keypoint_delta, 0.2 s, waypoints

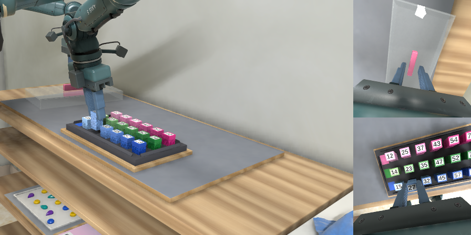R -174 275 912, 14 98 14, 69 0 -72, 24. L -320 270 1291, 0 100 0, -59 0 81, 33. Base. Camera 358, 2 29 96, 100 -6 0

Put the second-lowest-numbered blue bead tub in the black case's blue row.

R500501500507500493493500507 L500502500500500500500500500
